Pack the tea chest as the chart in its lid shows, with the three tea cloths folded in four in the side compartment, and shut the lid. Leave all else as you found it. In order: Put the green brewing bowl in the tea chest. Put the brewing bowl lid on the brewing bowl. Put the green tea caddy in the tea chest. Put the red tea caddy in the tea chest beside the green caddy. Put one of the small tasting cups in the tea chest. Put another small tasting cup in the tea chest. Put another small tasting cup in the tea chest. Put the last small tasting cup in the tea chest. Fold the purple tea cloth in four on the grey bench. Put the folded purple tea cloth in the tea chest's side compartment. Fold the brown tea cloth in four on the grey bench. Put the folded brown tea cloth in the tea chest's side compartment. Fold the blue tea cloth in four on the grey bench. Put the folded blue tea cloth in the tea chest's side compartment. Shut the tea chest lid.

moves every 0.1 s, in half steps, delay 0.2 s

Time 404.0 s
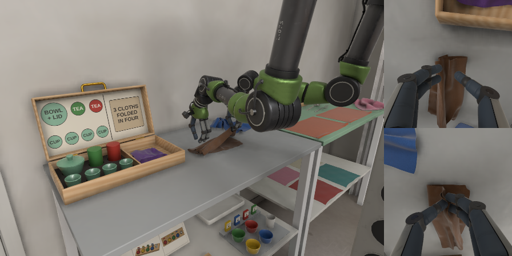C519 R549594519500600500561500421000t500492645i512504647m488504647e630540454 L507594485500600500438500578023t500521646i512480647m488480647e550540391

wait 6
L512502503500498500500t500505500i500495500m500495500
L525504506500496500500
L532506509
L537508509500496500500
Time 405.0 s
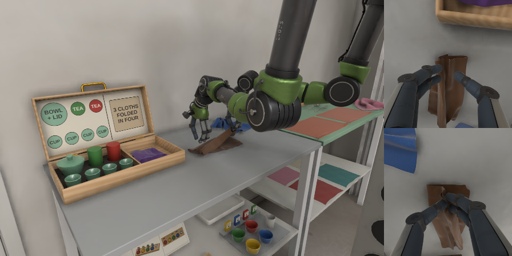C519 R549594519500600500561500421000t500492645i512504647m488504647e630540454 L508594485500600500437500578025t500522645i512480646m488480647e550540391

L535512508500496500500
L533516507500494500500
L525524506500494500500
L517530504500494500500
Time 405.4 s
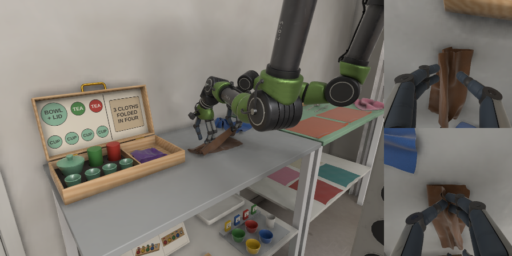C519 R549594519500600500561500421000t500492645i512504647m488504647e630540454 L513596487500600500436500576031t500525645i512476647m488476647e551540391

L511536502500494500500
L506534499
L504526498
hold
